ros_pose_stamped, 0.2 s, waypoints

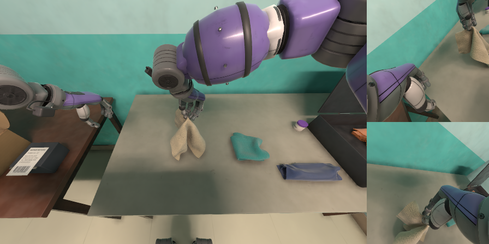R 487 -18 192, -8 8 -99, 68 -72 -11, 0, tips 16 35 124, 21 49 125, 3 45 125, -12 47 122. L 458 292 193, 1 0 -100, -91 42 -1, 36, tips 15 -22 124, 21 -72 125, 4 -73 125, -13 -73 121. Base. Head 0 49. Camera 161 0 519, 66 0 -75, 0 -100 0
right_pose: {position: {x: 0.4865, y: -0.0176, z: 0.1920}, orientation: {x: -0.928, y: -0.368, z: 0.023, w: 0.052}}
right_gripper: {position: 0.0000}
right_thumb: {thumb_x: 0.0160, thumb_y: 0.0348, thumb_z: 0.1237}
right_index: {index_x: 0.0212, index_y: 0.0489, index_z: 0.1251}
right_middle: {middle_x: 0.0027, middle_y: 0.0454, middle_z: 0.1250}
right_ring: {ring_x: -0.0123, ring_y: 0.0466, ring_z: 0.1218}
left_pose: {position: {x: 0.4584, y: 0.2924, z: 0.1931}, orientation: {x: -0.537, y: 0.844, z: -0.003, w: 0.005}}
left_gripper: {position: 0.0359}
left_thumb: {thumb_x: 0.0153, thumb_y: -0.0216, thumb_z: 0.1240}
left_index: {index_x: 0.0207, index_y: -0.0725, index_z: 0.1252}
left_middle: {middle_x: 0.0038, middle_y: -0.0725, middle_z: 0.1254}
left_ring: {ring_x: -0.0127, ring_y: -0.0730, ring_z: 0.1215}
base: {forward: 0.0000, left: 0.0000, turn_left: 0.000}
head: {pan: 0.001, tilt: 0.852}

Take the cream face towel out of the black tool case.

right_pose: {position: {x: 0.5048, y: -0.0168, z: 0.1670}, orientation: {x: -0.923, y: -0.381, z: 0.017, w: 0.045}}
right_thumb: {thumb_x: 0.0187, thumb_y: 0.0616, thumb_z: 0.1120}
right_index: {index_x: 0.0194, index_y: 0.0321, index_z: 0.1166}
right_middle: {middle_x: 0.0047, middle_y: 0.0384, middle_z: 0.1208}
right_ring: {ring_x: -0.0120, ring_y: 0.0470, ring_z: 0.1217}
left_pose: {position: {x: 0.4582, y: 0.2926, z: 0.1928}, orientation: {x: -0.537, y: 0.844, z: -0.003, w: 0.004}}
left_thumb: {thumb_x: 0.0153, thumb_y: -0.0217, thumb_z: 0.1240}
left_middle: {middle_x: 0.0038, middle_y: -0.0727, middle_z: 0.1255}
left_ring: {ring_x: -0.0126, ring_y: -0.0727, ring_z: 0.1220}
base: {forward: 0.0000, left: -0.0002, turn_left: 0.000}
